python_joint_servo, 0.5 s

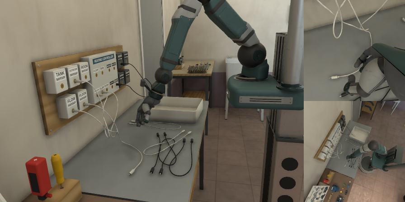R joints -25 35 124 -5 82, 501 242 174, 1 66 -75, 66 -57 -49, 13, tips 17 27 107, 17 67 108, 7 43 74. Torso joints 757. Base. Camera 173 1135 566, 28 -92 -28, -96 -28 -5
arm.servo_j([-0.431, 0.613, 2.157, -0.089, 1.431])
arm.gripper.move(0.013)
arm.move_thumb(0.017, 0.027, 0.107)
arm.move_index(0.017, 0.067, 0.108)
arm.move_middle(0.007, 0.043, 0.074)
torso.move(0.757)
base.move(0.000, 0.000, 0.000)

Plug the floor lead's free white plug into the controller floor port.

arm.servo_j([-0.474, 0.927, 2.136, -0.659, 0.971])
arm.gripper.move(0.012)
arm.move_middle(0.007, 0.044, 0.074)
